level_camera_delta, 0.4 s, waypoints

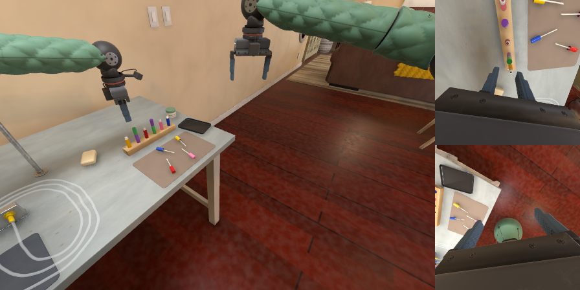R 115 211 677, 0 100 0, 100 0 8, 110. L -349 339 610, 0 100 0, 54 0 -84, 36. Camera 494, 0 62 78, 100 0 0

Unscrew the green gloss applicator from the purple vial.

R500499499500500500500 L504516506500503500500
